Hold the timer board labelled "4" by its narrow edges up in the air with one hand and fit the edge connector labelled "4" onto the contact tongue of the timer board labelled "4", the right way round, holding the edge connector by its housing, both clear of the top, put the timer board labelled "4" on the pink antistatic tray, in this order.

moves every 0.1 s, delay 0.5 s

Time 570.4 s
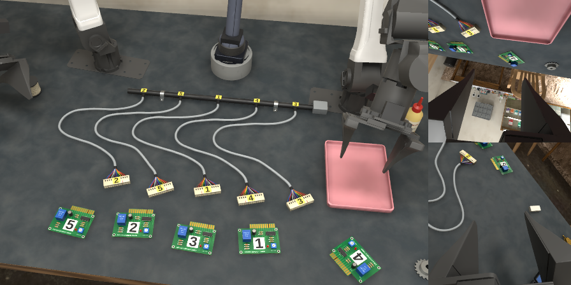C552 R403671407538563432449453428075 L567671369471573439593506463075

hold
R502500500500499501500
R507501499500496503500 L500500499501499500500
R514501497501492505500 L500500497502498500500
R523501495502487509500 L501501494503496500500
R529502493502483512500 L500500492503495500500
R533503492502481514500 L500499489504494500500
R534503492502480514500 L499499487504493500500
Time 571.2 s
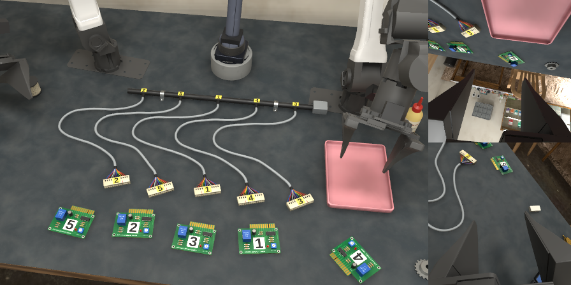C552 R404671407538563432450452428075 L567671369471573439593506463075

R534503492501479514500 L500500485505492500500
R532504492500479514500 L500500485506491500500
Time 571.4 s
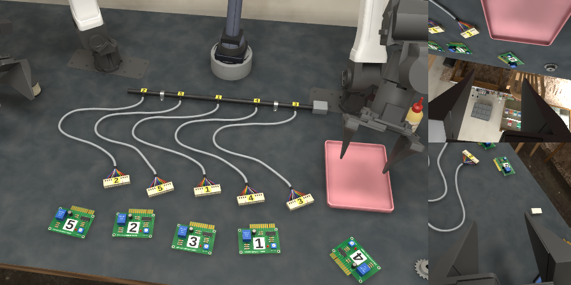C552 R407671406540565435457451424075 L567672369472575440593507465075

R531503490500479515500 L500501484506490500500
R530502490499479515500 L500501484505490500500
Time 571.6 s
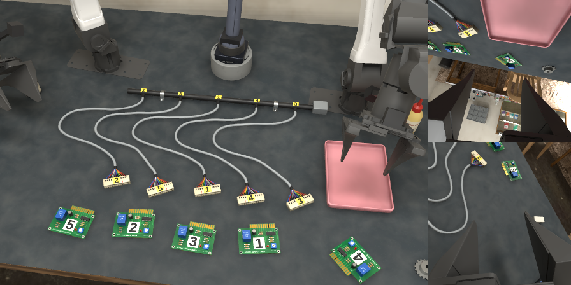C552 R412671404542569441469450420075 L567672367474576441594508468075

R529500489497479515500 L500502484505490500500
R529499489496479514500 L500502484505490499500
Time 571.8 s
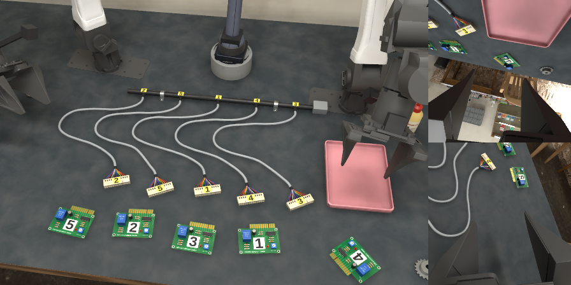C552 R418672403544572447482449416075 L567673365476578442596509473075

R529498488496478514500 L499502483505489499500
R530498488496478514500 L500502483504489499500
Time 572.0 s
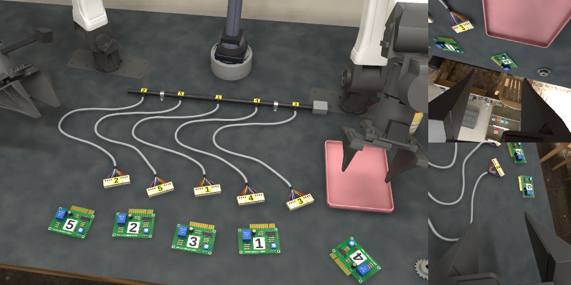C552 R424673401545576453496449414075 L568673363480580444597510479075

R530498486495478514500 L500502483504489499500
R532500486495479513500 L500503483504489499500
